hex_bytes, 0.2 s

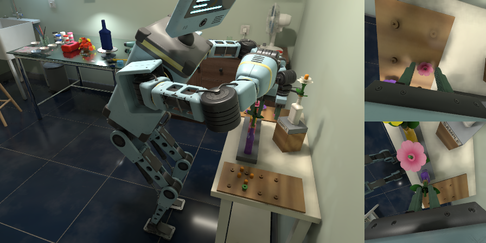R 286 481 804, 1 100 3, 91 0 -41, 16. L 502 668 1095, 0 100 0, -32 0 -95, 49. Base. Camera 1479, 0 55 84, 100 -1 0

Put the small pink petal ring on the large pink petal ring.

7FA7FE824800800800E3C8008008008008008008DC800800800
